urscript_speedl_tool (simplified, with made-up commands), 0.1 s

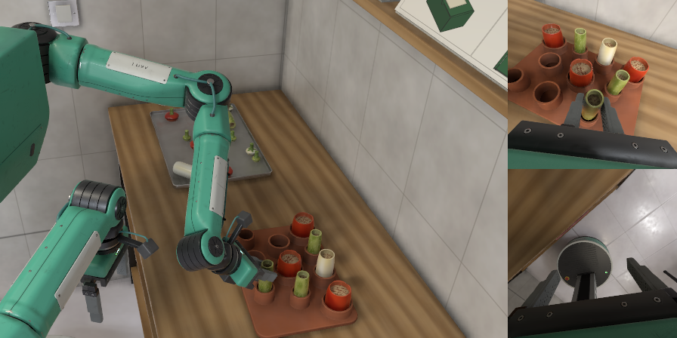R -229 814 751, 0 100 0, -19 0 -98, 110. L 70 908 913, 66 63 41, 52 1 -85, 28. Base. Camera 1854, 3 57 82, 100 -5 0

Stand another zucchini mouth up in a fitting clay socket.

right: speedl(in_tool([0.000, 0.000, 0.000, 0.00, 0.00, 0.00]), a=5)
right: rq_move(0)
left: speedl(in_tool([-0.052, 0.006, 0.036, 0.00, 0.00, 0.00]), a=5)
left: rq_move(200)
set_base([0.000, 0.000, 0.00])
